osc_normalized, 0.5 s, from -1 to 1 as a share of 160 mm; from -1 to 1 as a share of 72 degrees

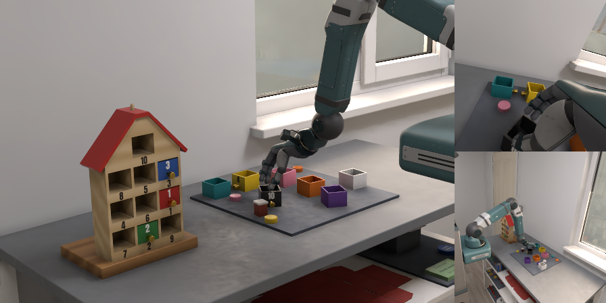R 627 95 69, 24 38 -89, 93 -36 10, 38, tips 15 20 125, 21 73 126, 4 74 125. Base. Camera -755 1270 638, 77 -58 -26, -61 -79 -3

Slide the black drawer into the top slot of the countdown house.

[-0.084, -0.077, 0.030, -0.001, 0.000, -0.013, -0.25, -0.001, -0.070, 0.000, 0.000, 0.066, 0.000, 0.000, 0.072, 0.001, 0.000, 0.000, 0.000]
